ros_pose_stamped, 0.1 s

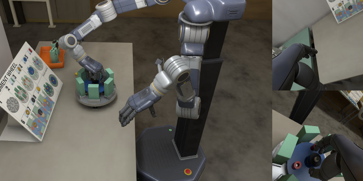R 455 -19 125, 0 0 -100, -93 38 0, 44, tips 15 17 124, 24 76 126, 6 76 125, -10 40 66, -22 39 59. L 341 420 274, 0 0 -100, -100 0 0, 96, tips 15 12 123, 21 -106 124, 4 -106 125, -13 -107 122, -28 -104 102. Base. Camera 527 1099 987, -19 -74 -64, -98 22 4
right_pose: {position: {x: 0.4553, y: -0.0187, z: 0.1251}, orientation: {x: 0.557, y: -0.831, z: 0.001, w: 0.000}}
right_gripper: {position: 0.0444}
right_thumb: {thumb_x: 0.0149, thumb_y: 0.0170, thumb_z: 0.1243}
right_index: {index_x: 0.0241, index_y: 0.0763, index_z: 0.1257}
right_middle: {middle_x: 0.0061, middle_y: 0.0764, middle_z: 0.1254}
right_ring: {ring_x: -0.0103, ring_y: 0.0403, ring_z: 0.0660}
right_little: {little_x: -0.0217, little_y: 0.0389, little_z: 0.0592}
left_pose: {position: {x: 0.3411, y: 0.4205, z: 0.2738}, orientation: {x: 0.707, y: -0.707, z: 0.001, w: 0.000}}
left_gripper: {position: 0.0960}
left_thumb: {thumb_x: 0.0150, thumb_y: 0.0120, thumb_z: 0.1231}
left_index: {index_x: 0.0211, index_y: -0.1057, index_z: 0.1242}
left_middle: {middle_x: 0.0040, middle_y: -0.1062, middle_z: 0.1253}
left_ring: {ring_x: -0.0126, ring_y: -0.1069, ring_z: 0.1215}
left_little: {little_x: -0.0282, little_y: -0.1044, little_z: 0.1022}
base: {forward: 0.0000, left: 0.0000, turn_left: 0.000}

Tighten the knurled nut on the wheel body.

right_pose: {position: {x: 0.4554, y: -0.0194, z: 0.1256}, orientation: {x: 0.585, y: -0.811, z: 0.001, w: 0.001}}
right_gripper: {position: 0.0448}
right_thumb: {thumb_x: 0.0149, thumb_y: 0.0169, thumb_z: 0.1243}
right_middle: {middle_x: 0.0061, middle_y: 0.0763, middle_z: 0.1254}
right_little: {little_x: -0.0215, little_y: 0.0389, little_z: 0.0593}
left_pose: {position: {x: 0.3408, y: 0.4208, z: 0.2738}, orientation: {x: 0.707, y: -0.707, z: 0.001, w: 0.000}}
